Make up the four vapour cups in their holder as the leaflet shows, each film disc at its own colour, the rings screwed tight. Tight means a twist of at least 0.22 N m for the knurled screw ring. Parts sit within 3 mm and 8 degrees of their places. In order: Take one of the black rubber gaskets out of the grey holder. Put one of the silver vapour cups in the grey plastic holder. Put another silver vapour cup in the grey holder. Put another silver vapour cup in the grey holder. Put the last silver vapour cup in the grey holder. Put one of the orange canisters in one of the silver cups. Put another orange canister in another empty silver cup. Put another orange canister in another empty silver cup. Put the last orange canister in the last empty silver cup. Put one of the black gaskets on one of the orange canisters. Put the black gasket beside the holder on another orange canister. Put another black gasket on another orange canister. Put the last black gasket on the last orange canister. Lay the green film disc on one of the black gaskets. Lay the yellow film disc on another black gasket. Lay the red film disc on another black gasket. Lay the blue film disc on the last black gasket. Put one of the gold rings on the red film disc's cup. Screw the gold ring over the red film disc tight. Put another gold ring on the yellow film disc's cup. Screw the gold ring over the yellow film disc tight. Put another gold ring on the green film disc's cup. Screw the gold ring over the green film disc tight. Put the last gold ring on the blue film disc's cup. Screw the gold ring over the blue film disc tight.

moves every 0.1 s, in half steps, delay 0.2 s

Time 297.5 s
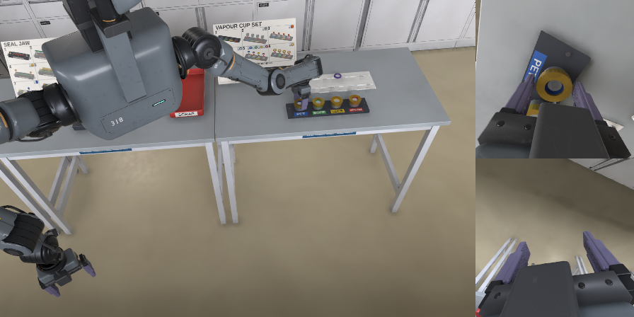C550 R370755353500600500415500447094e319631364 L562807586500600500469500595067e522720523

hold
hold
L500500500500518500500
L500500500500558500500
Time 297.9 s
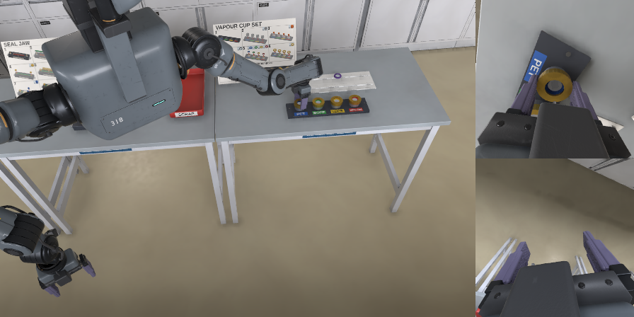C550 R370755353500600500415500447094e319631364 L562807586500600500469500595057e522720523

L500500502500590500500
L500500502500602500500
L500500502500606500500e457536496
L500500502500606500500
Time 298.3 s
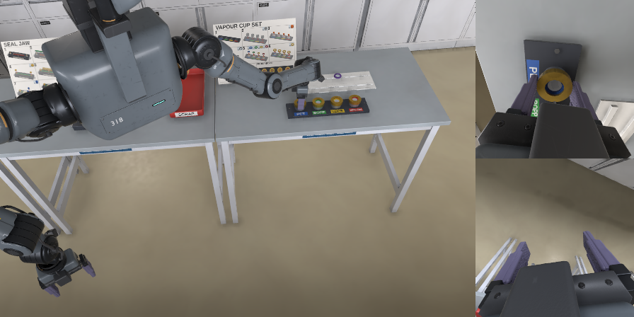C550 R370755353500600500415500447094e319631364 L562807586500600500517500599057e519723523

L500500502500606500500
L500500502500604498500
L500500502502604498500
L500500502502606500500
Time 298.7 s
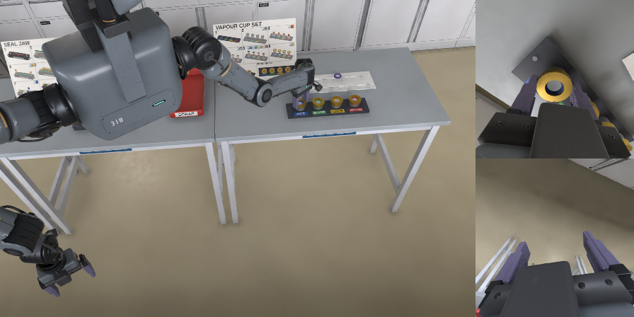C550 R370755353500600500415500447094e319632364 L562807586500600499583501556057e510730522

L500500502502606500500
L502500504500604500500
L502500504500604500500
L502500502502606500500
